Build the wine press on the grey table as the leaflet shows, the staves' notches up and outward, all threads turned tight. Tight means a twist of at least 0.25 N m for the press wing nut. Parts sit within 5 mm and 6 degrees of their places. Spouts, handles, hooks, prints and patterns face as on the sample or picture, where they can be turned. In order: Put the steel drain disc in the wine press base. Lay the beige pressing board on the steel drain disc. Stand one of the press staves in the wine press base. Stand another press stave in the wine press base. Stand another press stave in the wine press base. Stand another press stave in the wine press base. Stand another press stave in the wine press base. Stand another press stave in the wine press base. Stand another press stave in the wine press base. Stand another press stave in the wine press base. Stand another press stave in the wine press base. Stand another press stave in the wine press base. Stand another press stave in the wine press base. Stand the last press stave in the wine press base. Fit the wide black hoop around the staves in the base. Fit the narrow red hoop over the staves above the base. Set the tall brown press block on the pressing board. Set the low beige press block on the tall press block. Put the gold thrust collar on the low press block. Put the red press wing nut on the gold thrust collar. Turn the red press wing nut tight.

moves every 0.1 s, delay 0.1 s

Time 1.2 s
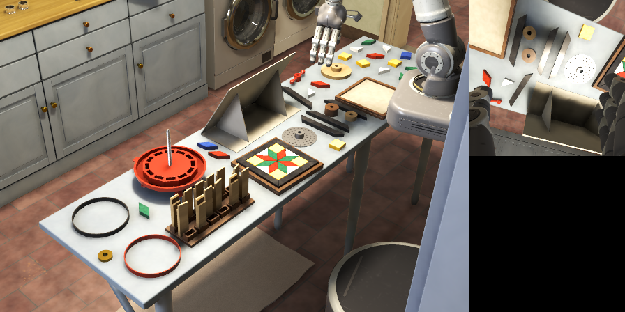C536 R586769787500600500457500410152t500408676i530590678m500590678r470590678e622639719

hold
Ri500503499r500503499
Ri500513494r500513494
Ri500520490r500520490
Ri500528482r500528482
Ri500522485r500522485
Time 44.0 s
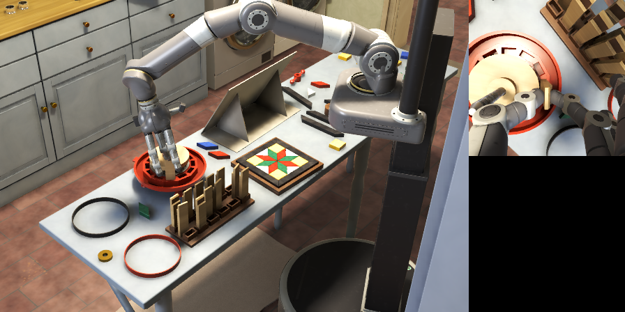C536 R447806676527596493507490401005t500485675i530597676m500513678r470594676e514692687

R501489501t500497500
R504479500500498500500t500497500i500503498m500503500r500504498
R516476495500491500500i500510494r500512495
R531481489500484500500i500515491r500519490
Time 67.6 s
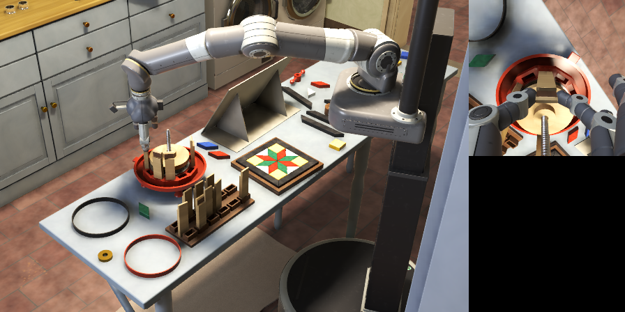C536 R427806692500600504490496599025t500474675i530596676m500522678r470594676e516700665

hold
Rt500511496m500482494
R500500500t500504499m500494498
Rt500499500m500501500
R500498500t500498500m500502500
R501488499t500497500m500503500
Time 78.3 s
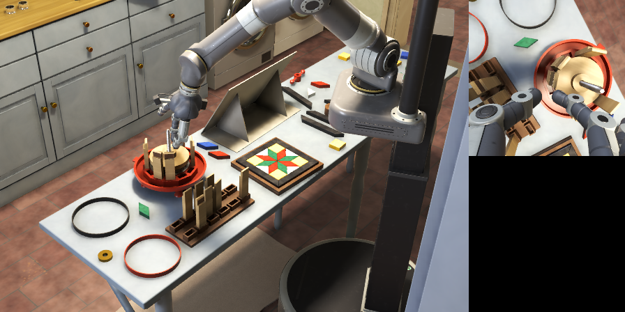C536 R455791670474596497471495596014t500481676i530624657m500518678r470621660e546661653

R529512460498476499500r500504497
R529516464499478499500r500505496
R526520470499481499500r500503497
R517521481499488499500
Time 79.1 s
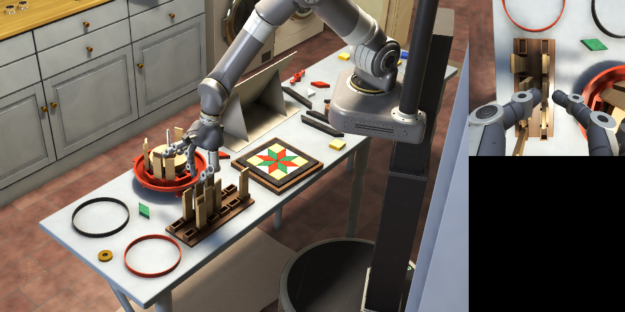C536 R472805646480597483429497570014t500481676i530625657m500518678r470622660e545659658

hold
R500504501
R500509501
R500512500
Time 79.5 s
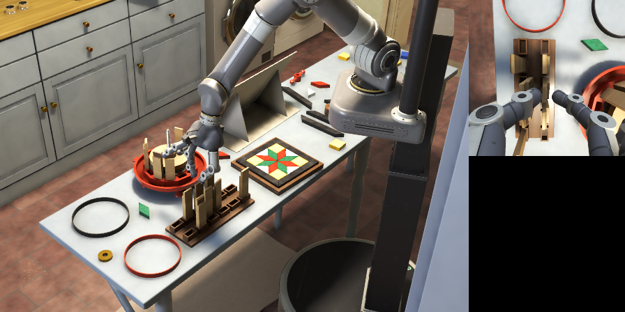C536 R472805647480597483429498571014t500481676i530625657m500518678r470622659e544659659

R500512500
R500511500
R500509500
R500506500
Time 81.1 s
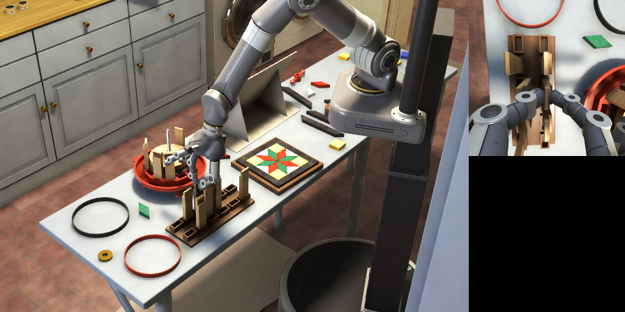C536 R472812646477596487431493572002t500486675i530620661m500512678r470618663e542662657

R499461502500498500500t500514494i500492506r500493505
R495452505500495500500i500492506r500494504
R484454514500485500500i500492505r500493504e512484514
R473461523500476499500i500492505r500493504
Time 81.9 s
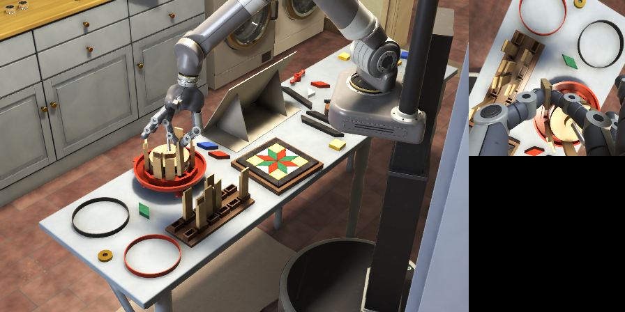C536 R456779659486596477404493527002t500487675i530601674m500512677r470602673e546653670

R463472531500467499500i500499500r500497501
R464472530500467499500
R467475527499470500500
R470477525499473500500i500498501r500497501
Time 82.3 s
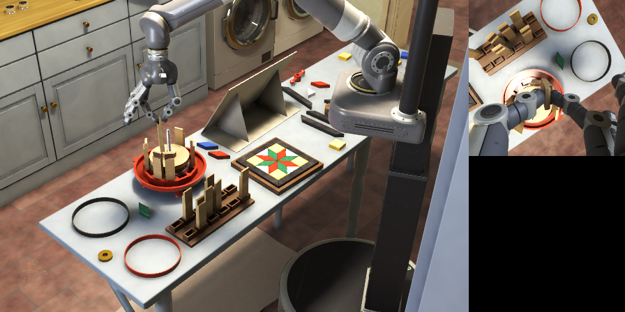C536 R441767673500597474403494476002t500487675i530599675m500512677r470598675e534661682

R474491522500476500500
R478514517500480500500
R486536510499487500500
R494549503
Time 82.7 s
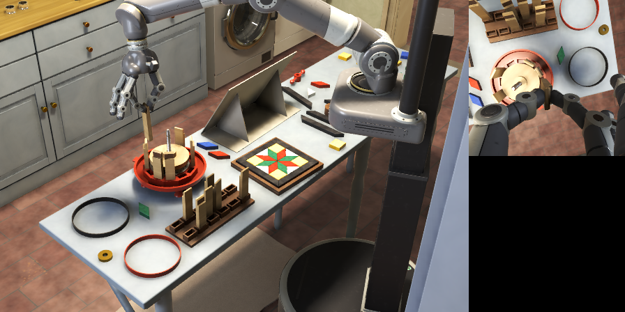C536 R430767682509596475416494446002t500487675i530597676m500512677r470595676e521677691

R499553501500499501500e490520497
R501552499
R501545498
R500533499
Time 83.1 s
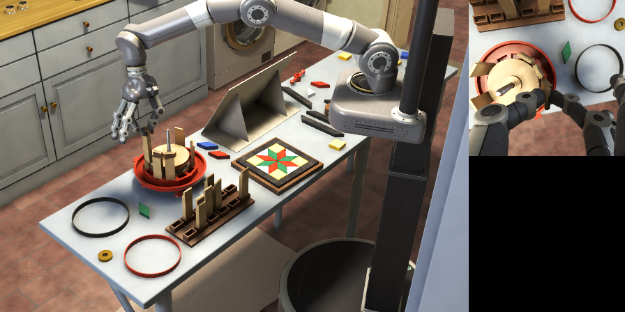C536 R430790683510596475418494443002t500487675i530597676m500512677r470595676e516688692

R500519500
R500507500
hold
hold
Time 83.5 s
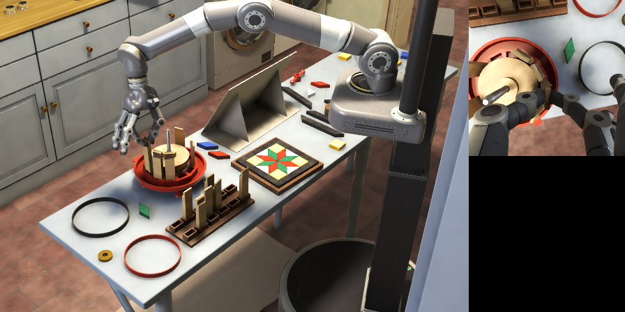C536 R429797682509596475418493443002t500487675i530597676m500512677r470595676e514692692

hold
hold
R502502503500500501500
R503504505499501502500
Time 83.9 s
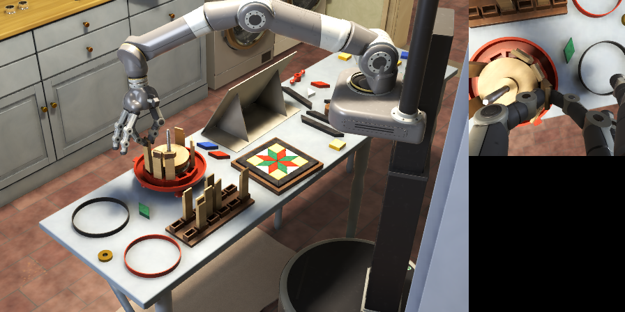C536 R430797683509596475418493444002t500487675i530597676m500512677r470595676e514691692

R503506504
R501507502499500501500
R500510500
R500511500
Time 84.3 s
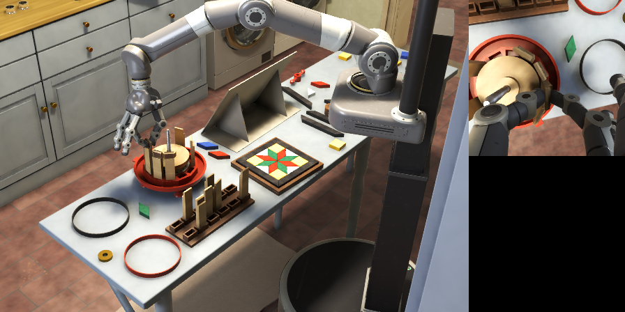C536 R430800684507596474418491444002t500487675i530597676m500512677r470595676e514691693

R500512501
R500512501
R500508500
hold
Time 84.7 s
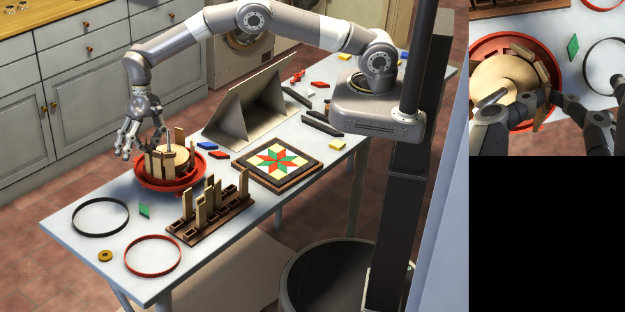C536 R430806684507596474418491444002t500487675i530597676m500512677r470595676e513694694

hold
hold
R500501500t500507497m500488495
Rt500500499m500499500
Rt500498500m500501500
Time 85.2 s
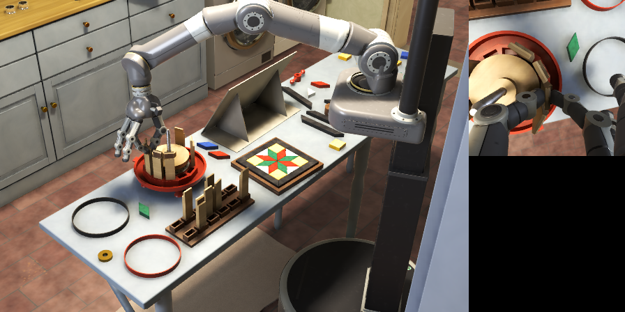C536 R430806684507596474418491444002t500486675i530597676m500512678r470595676e513694693

R501498500t500497500m500502500
R502488500t500496500m500503500
R504478499t500497500
R516476491502498501500i500502499m500502500r500502499
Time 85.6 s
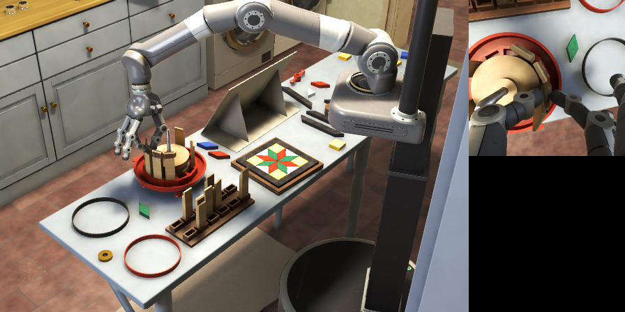C536 R431802684507596474418491444009t500483675i530597676m500515678r470595676e513693693

R531481481505496502500t500498500i500514492m500502500r500515492
R541491474506495503500i500517490r500517491
R545500473506494503500i500516490r500516490
R545505473506494502500t500499501i500514490m500501500r500515489e525469472
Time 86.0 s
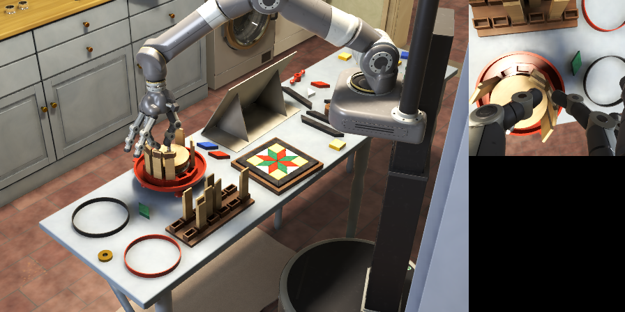C536 R445796675504598480421491439013t500481675i530610668m500517678r470609669e522676687

R545505473507494502500i500512491r500513490
R546505471507494503500
R546505473506494503500i500504496r500505496
R544507475506494503500i500503497
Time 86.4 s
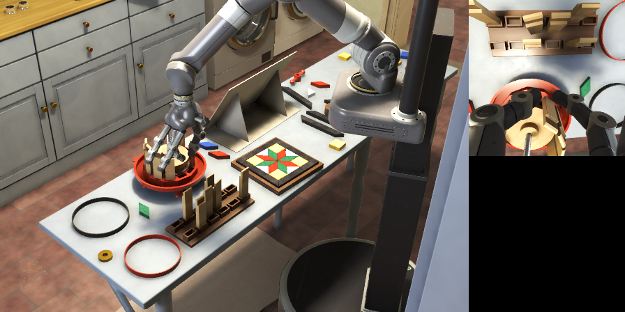C536 R465799663501600490428494431014t500480676i530622660m500518678r470623658e534663676

R540509476505495503500i500504496
R528512482504497502500r500501499
R515514491502498500500
R505510498i500503497
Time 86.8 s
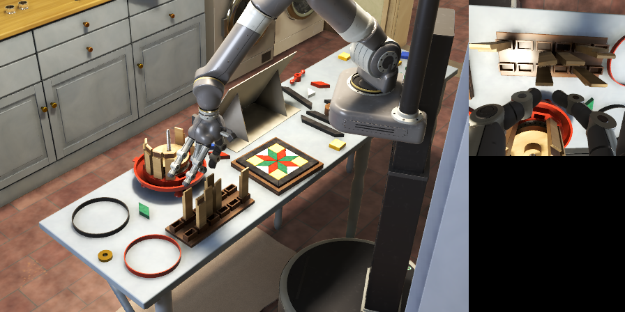C536 R480803655497600497432496426014t500480676i530621660m500518678r470624657e543657667

R501504500
R501500500500500500500
hold
Ri500503497
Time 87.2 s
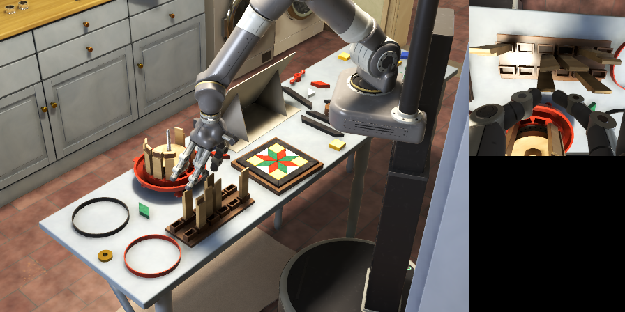C536 R480805654497600497433496426014t500480676i530620661m500518678r470625657e542658666

hold
hold
R500500500t500493500i500503497m500507500
R500501500t500488500i500503497m500511500
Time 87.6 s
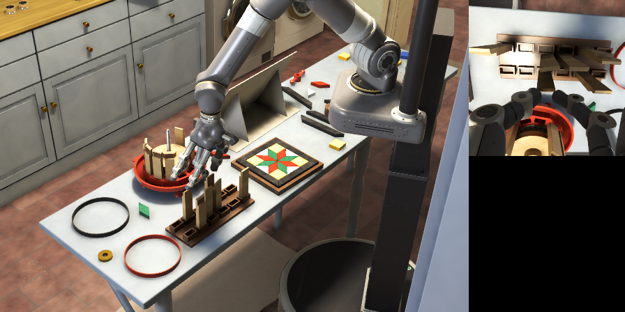C536 R480805654497600497433496426015t500480676i530619662m500518678r470625657e542658666

R500502500i500506494
R500502500i500507494
R499507500m500503500
R499513500500499500500i500503497
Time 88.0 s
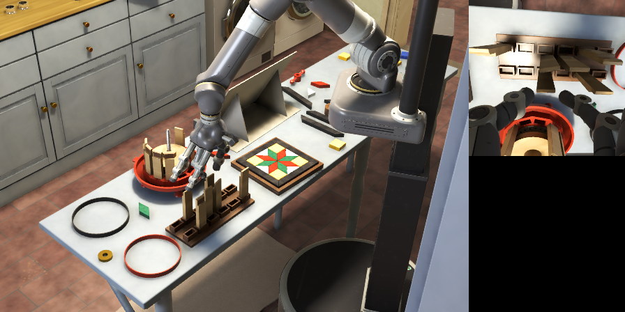C536 R480806654497600497433496426036t500469676i530620661m500528678r470625657e541658666

R500515500i500503497
R500513500
R500507500i500503497
Ri500505496
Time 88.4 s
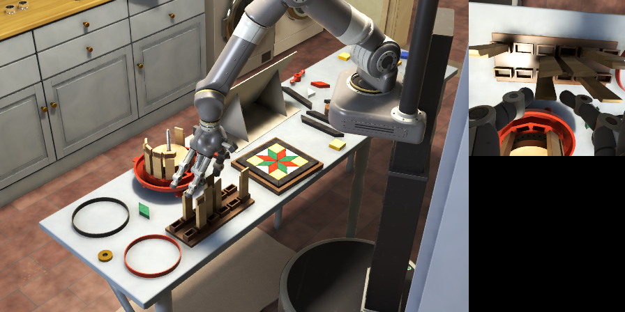C536 R480812654498600497433496426038t500468676i530621660m500529678r470625657e538662665

hold
hold
R500500500t500506500i500503497m500495500
R500501500
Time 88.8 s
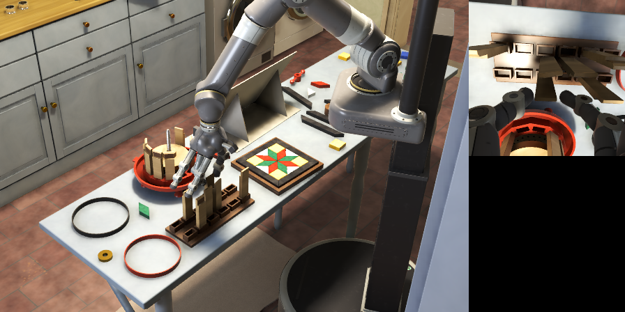C536 R480812654498600497433496426038t500468676i530623659m500529678r470625657e538662665

Rm500495500
R500501500t500506500m500495500
Rt500503499i500503497m500495499
Rt500508497i500500499m500487495r500495505
Rt500513495i500497503m500478492r500493506
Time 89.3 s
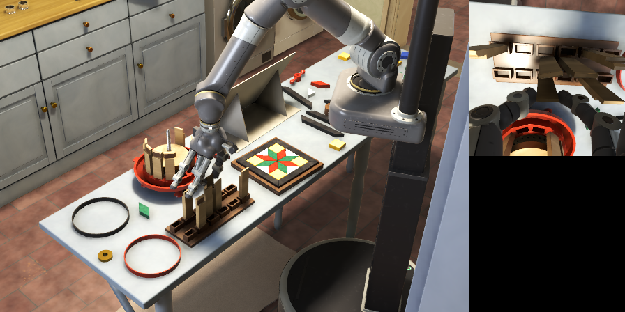C536 R480813654498600497433496426028t500474676i530621660m500525679r470625657e537662665

Rt500515494i500494505m500476490r500493506
R500498501t500516494i500493505r500492506
R500487501i500493505r500492506
R500474501t500515495i500494504r500492506
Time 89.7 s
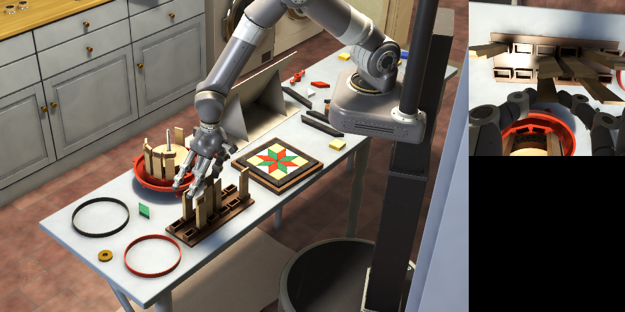C536 R480813654498600497433496426025t500475675i530615665m500523678r470617663e538662665

R499460502i500494504r500492505e522479502
R497451504500501500500i500493504r500492505
R492448508r500492505
R488449515500502500500i500496502r500492504
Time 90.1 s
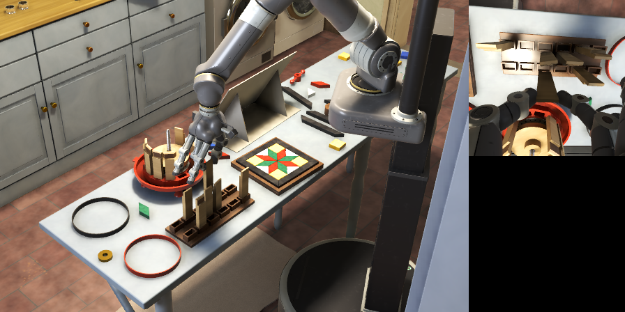C536 R479796655497600497433496426025t500475676i530607671m500523678r470607670e547653667

R482453522500503499500i500495503r500494503
R478458526500503499500
R473465531501503499500i500496502r500496502
R470471535501504500500
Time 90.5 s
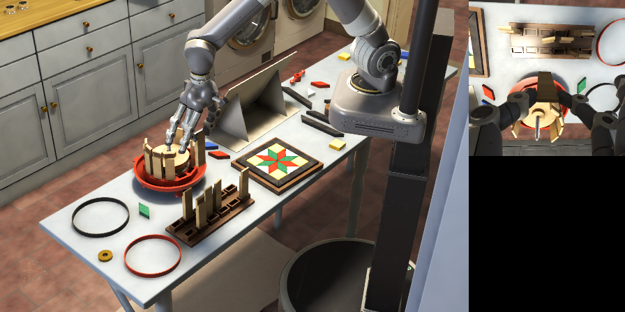C536 R472775664497600497430495428025t500475676i530601674m500523678r470600674e553647674

R468477538500504500500
R467481540500504500500i500498500r500497501
R466485541500504500500e479513510
R466487540500505500500i500497501
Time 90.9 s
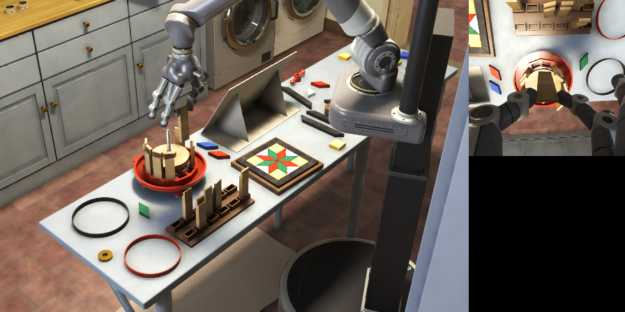C536 R458764681497600497426496433025t500475676i530598675m500523678r470596676e548649680

R466493540500505500500
R466502542500505500500
R468517538500504501500
R473531532500503501500
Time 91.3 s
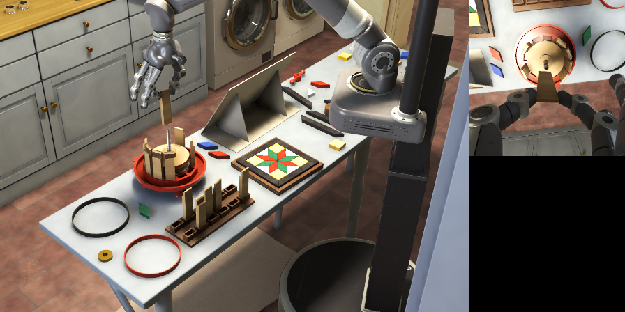C536 R443761699498600497421497438025t500475676i530595676m500523678r470594676e536658686

R482542522500502501500
R489550513500502501500
R495553505
R499551501
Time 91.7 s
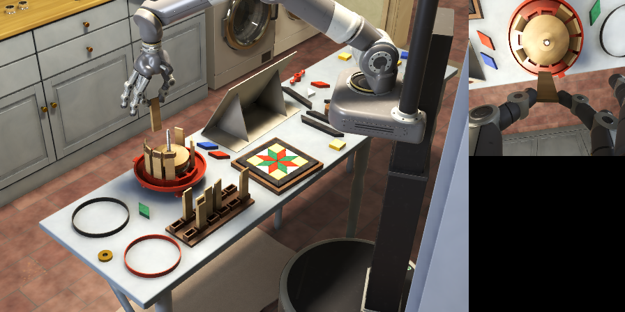C536 R434779710498600497419497441025t500475676i530595676m500523678r470594676e525672691

R500540499e490517497
R501528499
R501514499
hold
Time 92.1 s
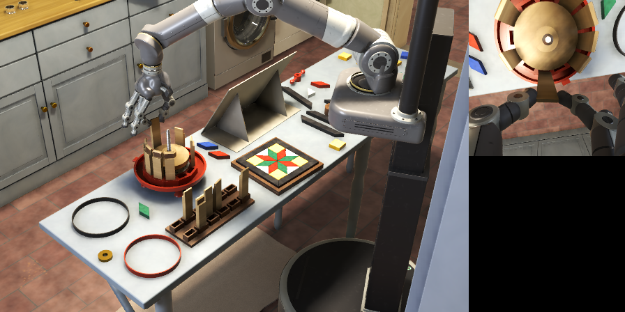C536 R433797710497600497419496442025t500475676i530595676m500523678r470594676e519680691

hold
R500499499
hold
hold
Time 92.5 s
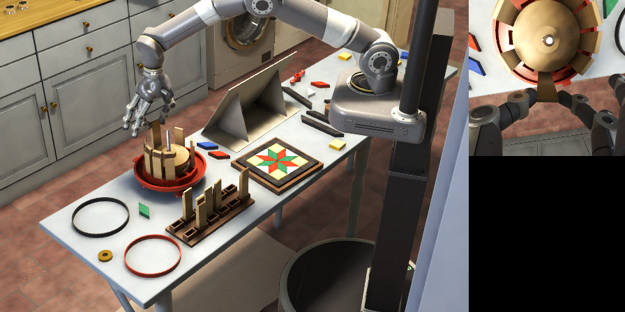C536 R434798710497600497419496442025t500475676i530595676m500523678r470594676e519680691

R502503499500499501500
R504507499
R503509499
R501511500499499500500
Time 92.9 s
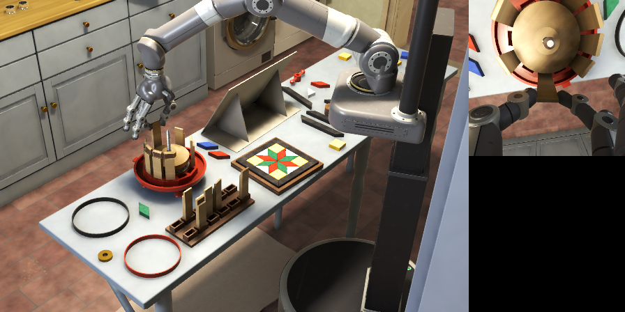C536 R434799709496600497419495441025t500475676i530595676m500523678r470594676e520680691

R500514500
R500516500
R500511500
hold
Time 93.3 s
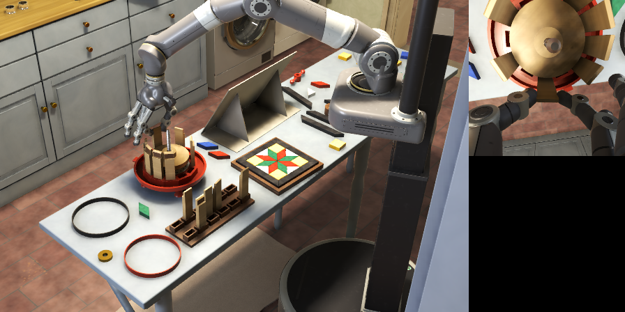C536 R435805709496600496420495440025t500475675i530595676m500523678r470594676e518683692

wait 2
R500500500t500511496m500482494
R500501500t500504499m500494498
R500500500t500499500m500501500
R500498500t500498500m500502500
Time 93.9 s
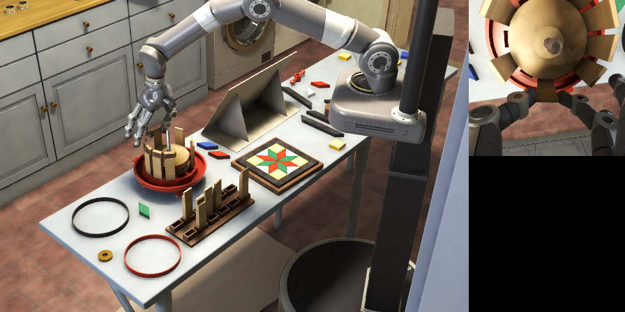C536 R435806709496600496420495440027t500475676i530595676m500524678r470594676e518683692

R500488500t500497500m500503500
R501474498500499500500t500496500m500503500
R505462491500494500500
R510459481499488499500i500511494r500511494
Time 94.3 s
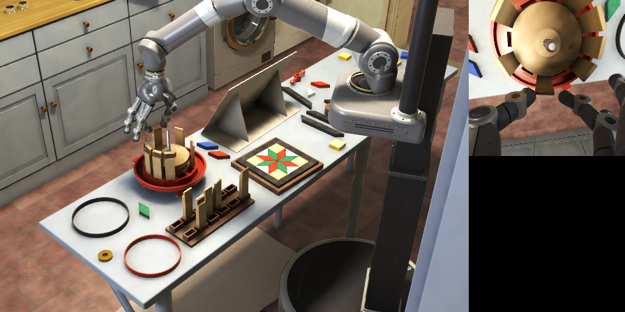C536 R435798709496600496421495439033t500471676i530595676m500528678r470594676e519680692

R515468467498481498500t500498500i500519489r500519489
R519481457497474497500i500520488r500520488
R522493452497470496500i500518488r500518488
R523502451497469495500i500511492r500513490e504496487
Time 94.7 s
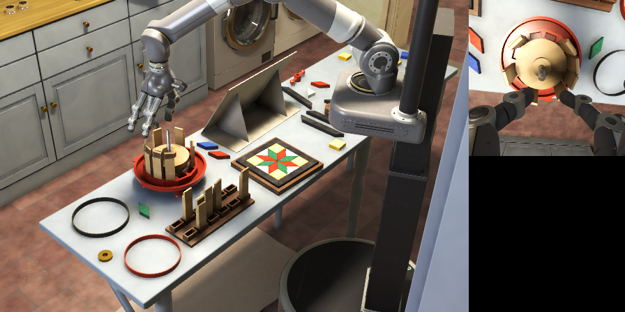C536 R443786690501600492450494414037t500469676i530616664m500529678r470615664e528668689

R523508451498470495500i500508494
R522511450498470495500i500504496r500505496
R522511451499470495500r500503498
R522512452499471495500i500501499
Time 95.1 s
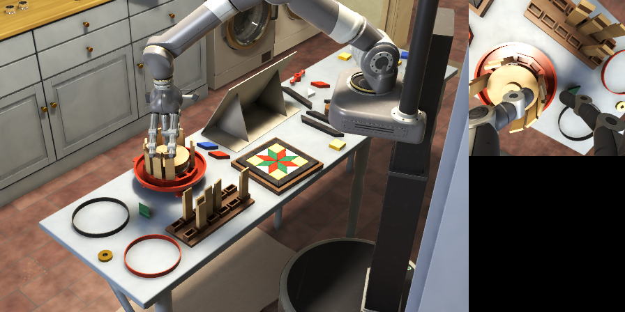C536 R452790671511599492489494401037t500469676i530623658m500529678r470624658e528668684

R522512451500471495500
R522512451500470495500
R522511450501471495500
R522511451501471496500
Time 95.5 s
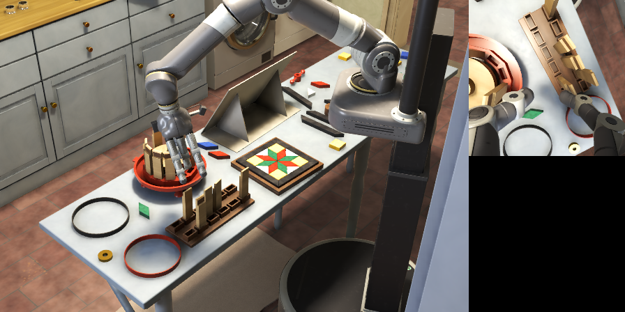C536 R462795650520598500533493406037t500469676i530624657m500529678r470625657e527671675

R522513452501471496500
R521515456502474496500
R514517469502482498500
R507516483501490499500
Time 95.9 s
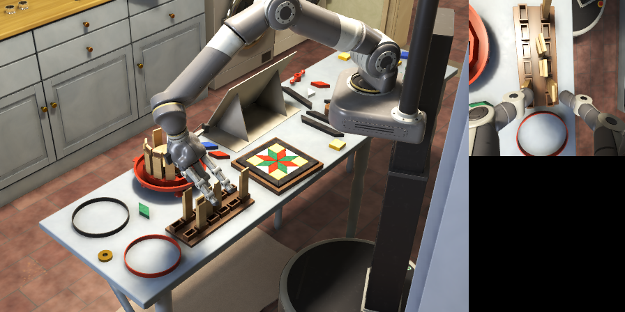C536 R472801630524596512568492427037t500469676i530624657m500529678r470625657e527678663

R503510495e500507492
R501503500
hold
hold
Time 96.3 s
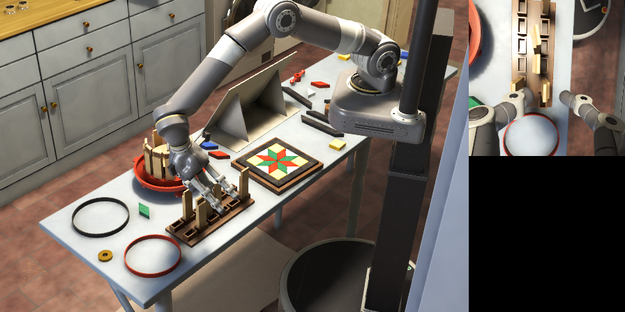C536 R473805627524596514572492431037t500469676i530624657m500529678r470625657e527681658

hold
hold
R500500500t500505500m500495500
R500501500
Rt500505500m500495500
